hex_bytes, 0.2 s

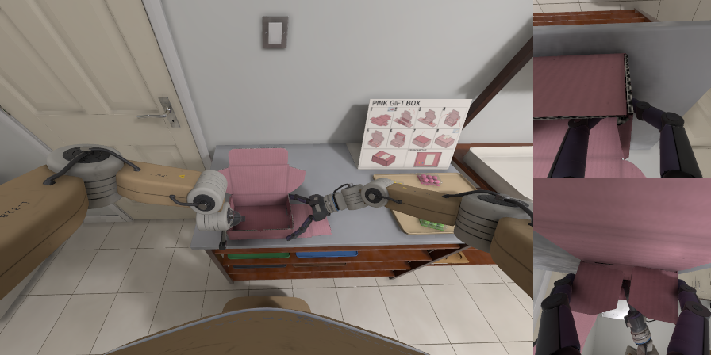R 73 577 321, -84 54 3, 2 9 -100, 126, tips 0 -74 145, 0 82 141. L -125 583 306, -1 90 44, -100 0 -3, 6, tips 0 15 143, 0 -7 141. Base. Head 0 49. Camera 605, 0 75 66, 100 0 0

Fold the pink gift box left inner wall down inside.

8008008008008008000598008388148007B381D7F58257F7800800800FFF8007BC7ED8008437E4800800800800800
